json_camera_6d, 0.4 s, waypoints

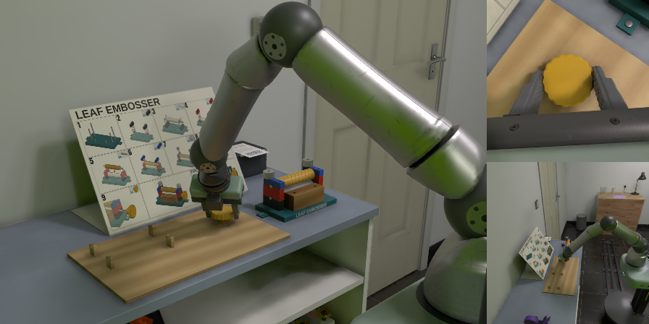R -48 117 1351, 10 60 79, 99 4 -15, 54. Base. Camera 576, 0 -95 -32
{"arm": {"position": [-0.048, 0.117, 1.351], "rotation": [0.127, -0.799, 0.588, 0.987, 0.044, -0.153], "gripper": 0.054}, "base": [0.000, 0.000, 0.000]}

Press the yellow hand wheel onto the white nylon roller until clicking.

{"arm": {"position": [-0.048, 0.105, 1.347], "rotation": [0.127, -0.798, 0.589, 0.987, 0.043, -0.154], "gripper": 0.044}, "base": [0.000, 0.000, 0.000]}
